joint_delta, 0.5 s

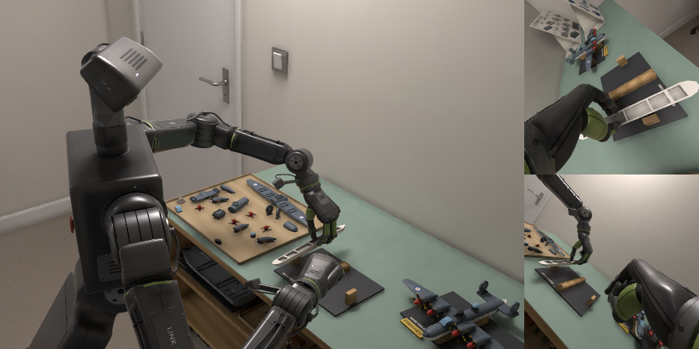R joints 3 51 -19 125 64 -24 -14, 441 -135 158, 45 47 -76, 55 53 65, 0, tips 21 44 80, 18 47 124, 6 44 74, -10 40 66, -22 38 59. L joints 74 40 -87 80 95 -50 -29, 551 142 78, -3 4 -100, -46 89 5, 14, tips 14 -31 123, 24 -60 124, 7 -61 124, -10 -42 56, -22 -42 51. Torso joints 460. Base. Camera -28 -1123 969, 28 85 -45, 95 -31 1

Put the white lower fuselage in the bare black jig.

R500500501502499499502500t500500500i500501501m500500501r500500500l500500500 L514349498362528474434486t505474490i498510497m499510496r500499500l500500500 T499 B500500500
